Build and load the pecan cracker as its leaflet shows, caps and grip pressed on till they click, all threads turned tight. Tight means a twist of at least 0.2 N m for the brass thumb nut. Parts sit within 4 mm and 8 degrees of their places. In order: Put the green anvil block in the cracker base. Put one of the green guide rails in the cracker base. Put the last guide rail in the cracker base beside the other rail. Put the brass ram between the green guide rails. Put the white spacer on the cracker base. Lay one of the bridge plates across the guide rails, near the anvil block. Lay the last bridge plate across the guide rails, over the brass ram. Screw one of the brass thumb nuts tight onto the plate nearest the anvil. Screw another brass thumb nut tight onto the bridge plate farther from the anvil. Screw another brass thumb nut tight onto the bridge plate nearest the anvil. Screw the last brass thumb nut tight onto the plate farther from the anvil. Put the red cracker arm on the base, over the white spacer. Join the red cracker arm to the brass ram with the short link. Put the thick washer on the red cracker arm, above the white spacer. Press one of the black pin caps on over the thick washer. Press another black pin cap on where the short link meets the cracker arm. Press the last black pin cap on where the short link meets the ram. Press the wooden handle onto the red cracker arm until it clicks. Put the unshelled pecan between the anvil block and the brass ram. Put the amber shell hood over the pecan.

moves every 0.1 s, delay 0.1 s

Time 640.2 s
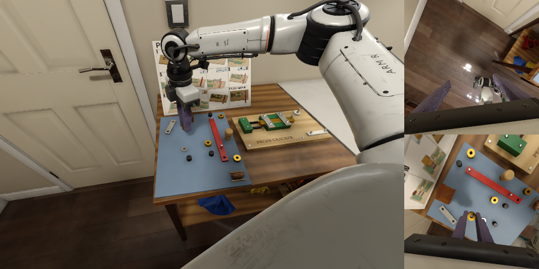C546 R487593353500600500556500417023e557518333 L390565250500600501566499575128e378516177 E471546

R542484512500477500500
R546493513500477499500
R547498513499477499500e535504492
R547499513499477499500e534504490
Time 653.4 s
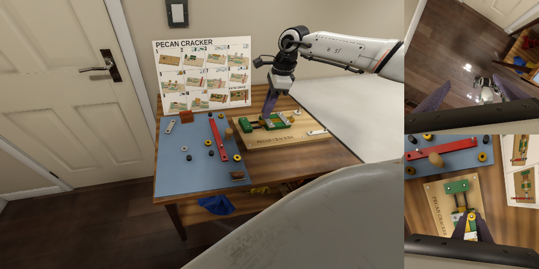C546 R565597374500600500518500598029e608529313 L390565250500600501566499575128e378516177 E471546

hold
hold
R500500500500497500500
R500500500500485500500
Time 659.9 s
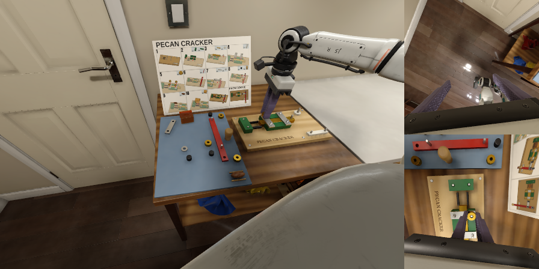C546 R565598374499600500508500600023e608528313 L390565250500600501566499575128e378516177 E471546

R501500501500506499500
hold
R500500500500497500500
R500500500500486500500
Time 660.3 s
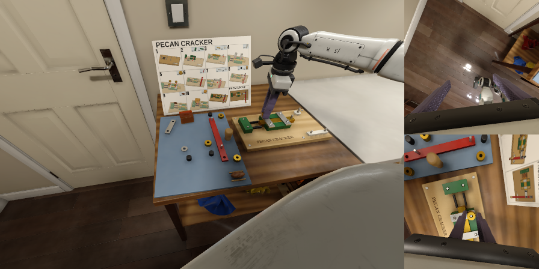C546 R565598374500600500518500598029e608528313 L390565250500600501566499575128e378516177 E471546

R500500500500472500500
R500500500500459500500
R500501500500451500500
R500501500500447500500
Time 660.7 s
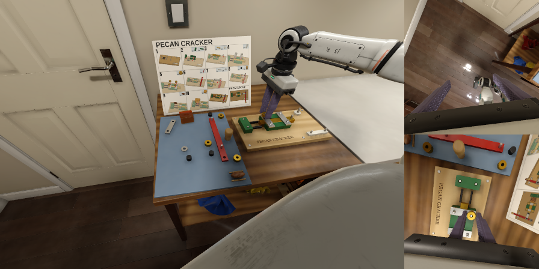C546 R565598375500600500469500595029e608529313 L390565250500600501566499575128e378516177 E471546

R500500500500446500500
R500499500500447500500e499498501
R500500500500447500500
R499500500500446501500
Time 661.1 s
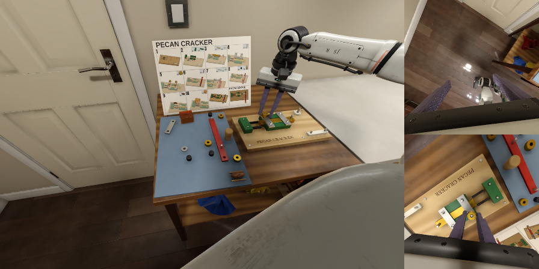C546 R565598375500600500409500542029e608529313 L390565250500600501566499575128e378516177 E471546

R500501500500446500500
R500500500500447500500
R500500500500447500500e499498501
R500500500500446500500
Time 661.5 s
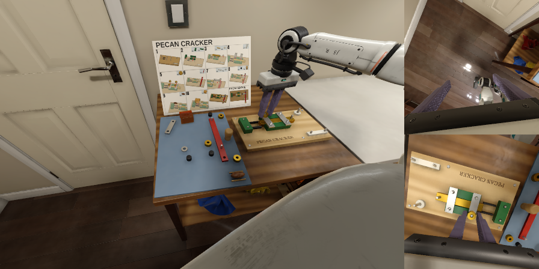C546 R565598375500600500408500462029e608530313 L390565250500600501566499575128e378516177 E471546

R500499500500446500500
R500500500500446500500
R500500500500446500500
R500500500500447500500e500497499
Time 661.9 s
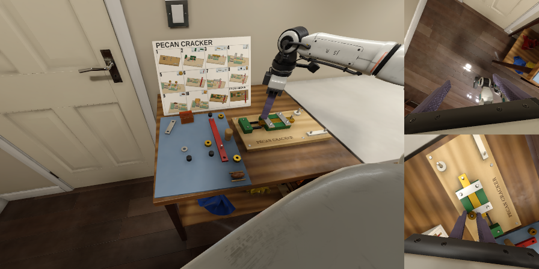C546 R565598375500600500466500406029e608530313 L390565250500600501566499575128e378516177 E471546

R500500500500447500500
R500499500500446500500
R500501500500446500500
R500501500500447500500
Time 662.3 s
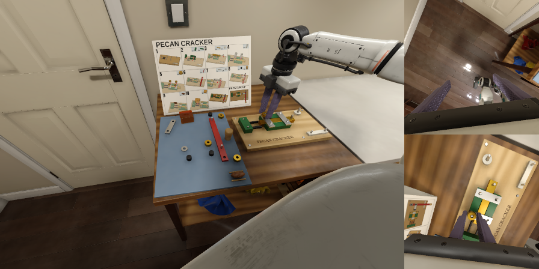C546 R565597375500600500547500412029e609529313 L390565250500600501566499575128e378516177 E471546

R500500500500447500500
R500499500500446500500
R500500500500448499500e498497502
R501501500500456499500
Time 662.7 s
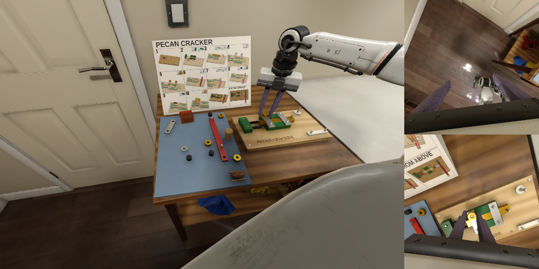C546 R565598375500600500597500474029e609530313 L390565250500600501566499575128e378516177 E471546

R500500500500466500500
R500500500500481500500
R500500500500494500500
hold
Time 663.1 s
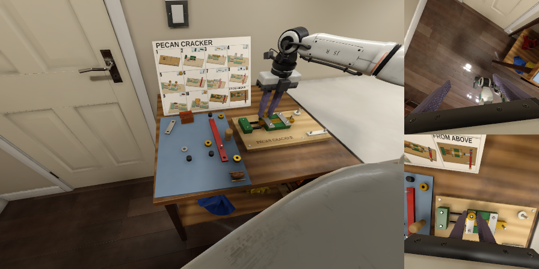C546 R565598375500600500599500516029e609530313 L390565250500600501566499575128e378516177 E471546

R500500500500500500480
hold
hold
hold
hold
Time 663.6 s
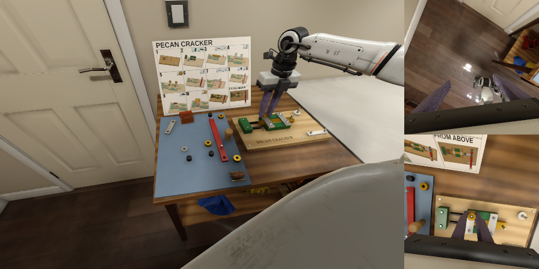C546 R565598375500600500599500517024e609530313 L390565250500600501566499575128e378516177 E471546

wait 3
R500500500500514500500
R500500500500530500500
R500500500500541500500
R500500500500549500500
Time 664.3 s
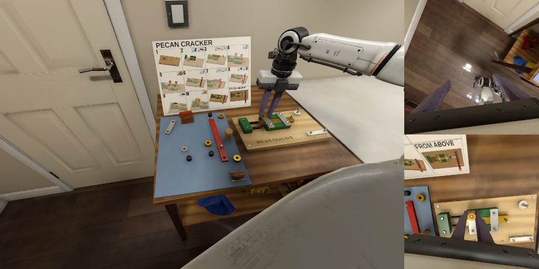C546 R565598375500600500599500486024e609530313 L390565250500600501566499575128e378516177 E471546

R500500500500553500500e500497499
R499500500500554500500
R499500500500554500500
R499500500500553500500
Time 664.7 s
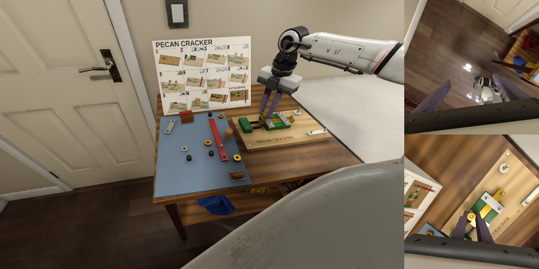C546 R565598374500600500558500418024e608529313 L390565250500600501566499575128e378516177 E471546

R499500500500553501500
R499500501500554501500
R499500501500554500500e500497499
R499500501500553500500
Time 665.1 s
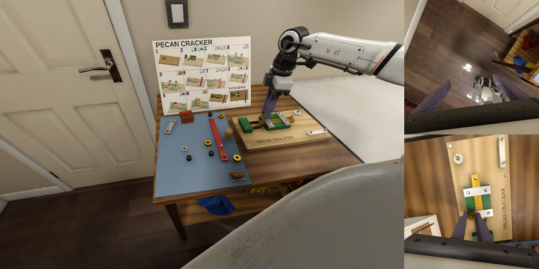C546 R565598374500600500479500402023e609530313 L390565250500600501566499575128e378516177 E471546

R499500502500553500500
R499500502501554500500
R499500502501554500500
R499500502501554500500e500499500
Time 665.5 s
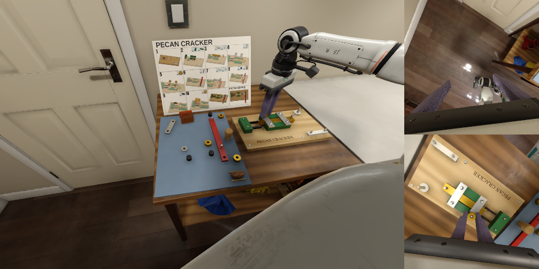C546 R565598374500600499414500449023e608529313 L390565250500600501566499575128e378516177 E471546

R499500502501554500500
R500500502501554500500
R500500502501554500500
R500500502501553499500e500497499
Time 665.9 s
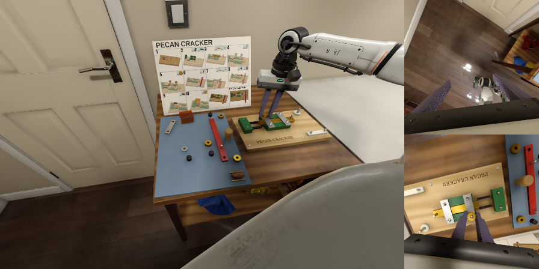C546 R565598374500600499404500530023e608530313 L390565250500600501566499575128e378516177 E471546

R500500502501553499500
R500500502500554500500
R500500501500555500500
R499500501500553500500
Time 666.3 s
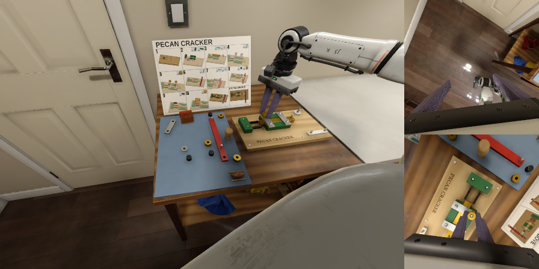C546 R565598374500600500456500590024e608529313 L390565250500600501566499575128e378516177 E471546

R499500501500545500500e500496499
R499500501500535500500
R499500501501520500500
hold
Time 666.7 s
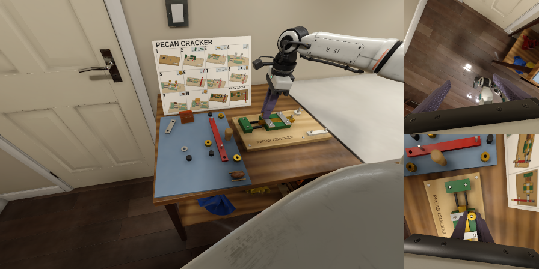C546 R565598374500600500516500599024e608528313 L390565250500600501566499575128e378516177 E471546

hold
R500500501500501500500
hold
R500500501500501500510
R500500501500500500506
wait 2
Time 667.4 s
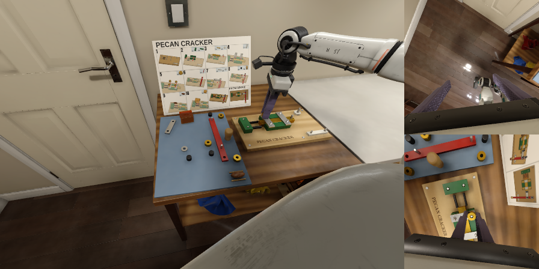C546 R565598374500600500518500598024e608528313 L390565250500600501566499575128e378516177 E471546

R501499500
R501495500
R500491500
R496487498500495500500
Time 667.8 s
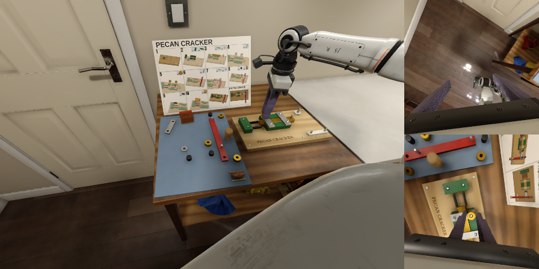C546 R565597375500600500518500598030e608528313 L390565250500600501566499575128e378516177 E471546

R492485495500488500503
R486488492500479500500
R480492490500470500500
R476495487500464500500
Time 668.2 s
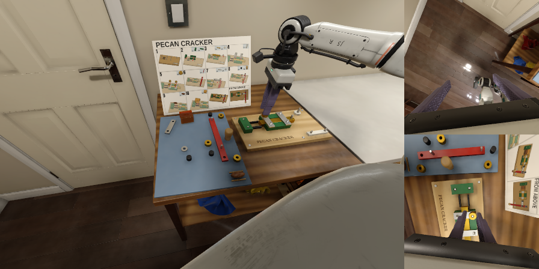C546 R561591373500600500500500600030e608527313 L390565250500600501566499575128e378516177 E471546

R473497486499460500500
R472498485499459500500
R472499485500459500500e493494505
R471499485500459501500e491493506
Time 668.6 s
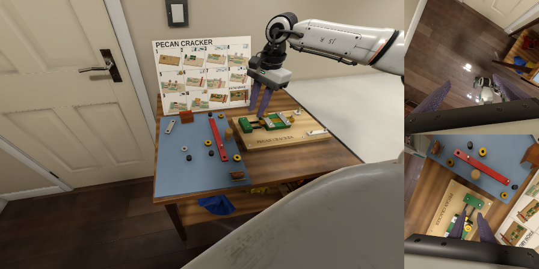C546 R550590367501600500443500582033e605526316 L390565250500600501566499575128e378516177 E471546

R471500485500459501500
R472501485500458500500
R472500485500458500500
R471499485499459500500
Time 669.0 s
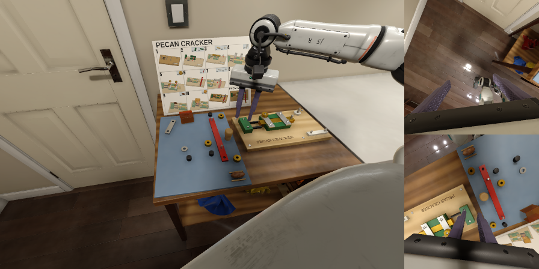C546 R537590360500600501405500531033e600524319 L390565250500600501566499575128e378516177 E471546

R471500485499459500500e484494509
R472501485500459501500e484493508
R472501484500459501500
R472502485500459500500
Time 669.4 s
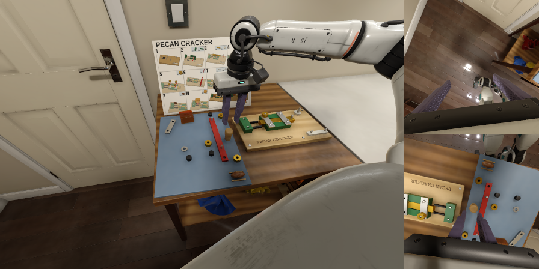C546 R524589353500600500405500468033e593521323 L390565250500600501566499575128e378516177 E471546

R472504486500460500500
R475506487500463500500
R479507489499468501500
R484509491499478501500
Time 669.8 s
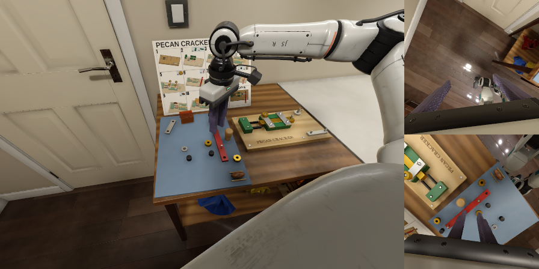C546 R512591347501600501441501419033e584521327 L390565250500600501566499575128e378516177 E471546

R488511494500487501500
R493511496500494500500
R497510498e496499501
R498508500
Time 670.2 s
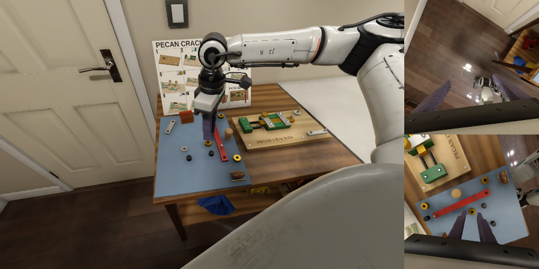C546 R506596344500600500462500408033e580523329 L390565250500600501566499575128e378516177 E471546

R499506500
R500503500
hold
hold
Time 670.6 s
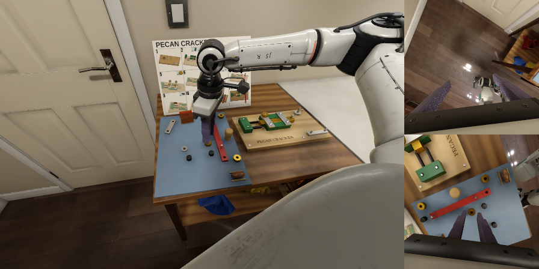C546 R506598343500600500462500408033e579522330 L390565250500600501566499575128e378516177 E471546

hold
R500504500
R500508500
R501514500
R501518500
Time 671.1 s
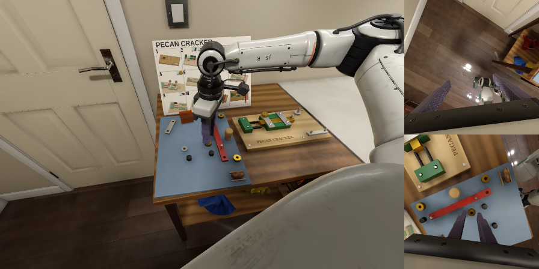C546 R506600344500600500461500408033e579523330 L390565250500600501566499575128e378516177 E471546

R500516500
R500510499
R500504500
R500501500
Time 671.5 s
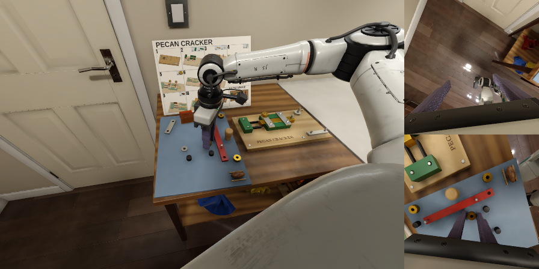C546 R506607343500600500461500408033e579526330 L390565250500600501566499575128e378516177 E471546

hold
R500500500500500500477
hold
hold
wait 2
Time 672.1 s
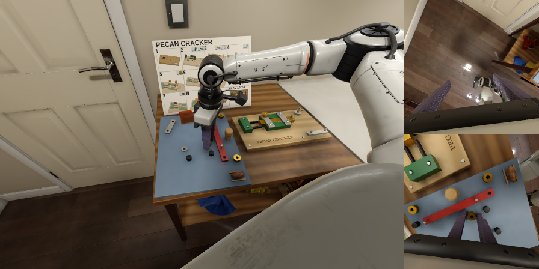C546 R506607343500600500461500408029e579526330 L390565250500600501566499575128e378516177 E471546

hold
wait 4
R500496500500496500500
R500490500500491500500
R501480501500485500500
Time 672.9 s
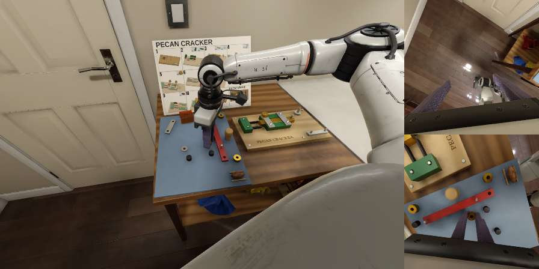C546 R506606343500600500464500407023e579526330 L390565250500600501566499575128e378516177 E471546

R505472502500478500500
R513467505500474500500
R522467510500472500500
R532474515500470500500
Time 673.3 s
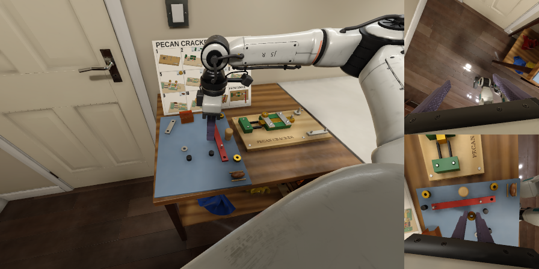C546 R509595345500600500494500400023e583523329 L390565250500600501566499575128e378516177 E471546

R539483518500470499500e527500487
R542491519500470499500e527503486
R543497519500470499500e527506485
R544500520500470499500
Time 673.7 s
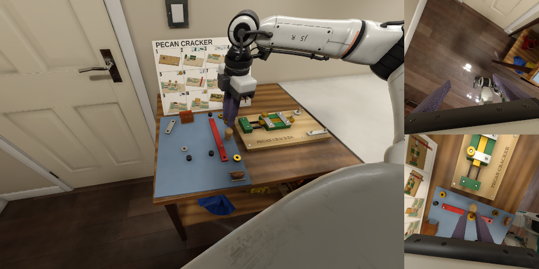C546 R525586352500600500540500408023e595523323 L390565250500600501566499575128e378516177 E471546

R544500520500470499500
R544500520500470499500
R544500520500469499500
R544500520500469500500
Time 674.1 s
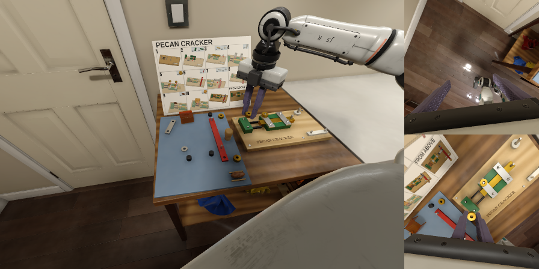C546 R545586361500600500576500435023e605527316 L390565250500600501566499575128e378516177 E471546

R543500520500470500500
R544500520501473499500
R543501520501477499500
R540503518501484499500
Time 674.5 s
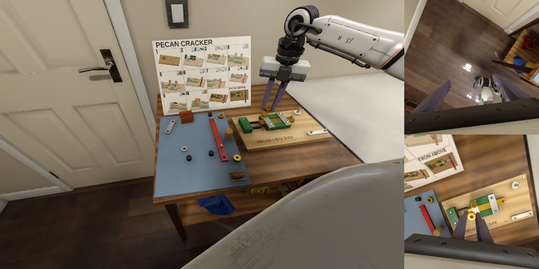C546 R565586370499600500597501475023e610530311 L390565250500600501566499575128e378516177 E471546

R535504516500490499500
R525505512
R516507508
R508509504
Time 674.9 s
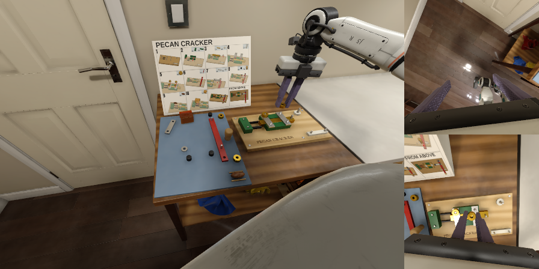C546 R580588377500600499600500492023e612531310 L390565250500600501566499575128e378516177 E471546

R502509501501500500500
R500507500
R500504500
R500502500
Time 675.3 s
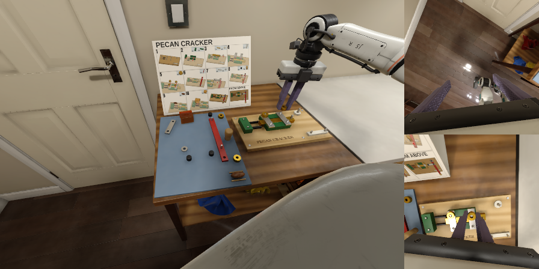C546 R582592378500600500600500492023e613532309 L390565250500600501566499575128e378516177 E471546

R500502500
hold
hold
hold
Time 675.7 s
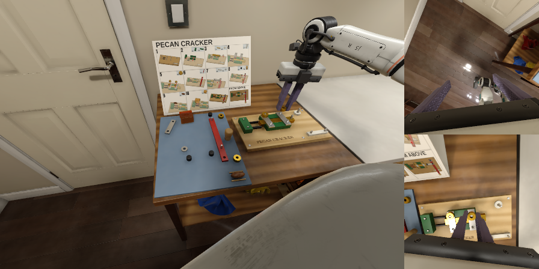C546 R582593378500600500600500492023e613532309 L390565250500600501566499575128e378516177 E471546

R499502499
R500504499
R500506500
R500506500
R500505500
